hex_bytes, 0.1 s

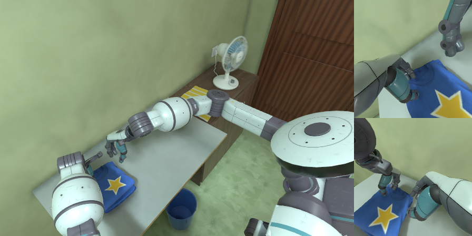R -283 799 591, -15 97 -21, -80 1 60, 38, tips 21 29 153, 30 87 155, 6 87 154. L -407 890 525, 20 98 -9, 67 -20 -72, 40, tips 21 -29 153, 30 -88 155, 5 -92 156. Camera 970, 0 69 73, 100 0 0

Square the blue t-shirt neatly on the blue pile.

801800800800800800AEC8008008008008008008008008007FD8067D4800800800AAF800800800800800800800810803
